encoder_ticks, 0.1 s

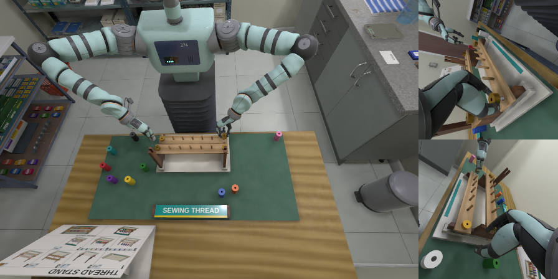R joints 96 76 -110 127 84 -26 21, 389 -159 154, 0 0 -100, 49 87 0, 20, tips 13 17 105, 13 62 105, 5 36 62. L joints 80 83 -108 134 32 -23 26, 374 201 106, 41 7 -91, -17 98 0, 10, tips 13 -22 104, 13 -53 105, 6 -38 52. Torso joints 328. Base. Camera 830 178 913, -48 -5 -88, -1 100 -5
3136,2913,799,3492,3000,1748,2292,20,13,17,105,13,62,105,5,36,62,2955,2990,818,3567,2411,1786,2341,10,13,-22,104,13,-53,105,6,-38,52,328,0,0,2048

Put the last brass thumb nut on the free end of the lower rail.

3136,2913,799,3492,2999,1748,2292,21,13,17,105,13,62,105,5,36,62,2944,2990,824,3569,2403,1783,2345,0,14,-40,99,15,-36,99,6,-38,53,328,0,0,2048
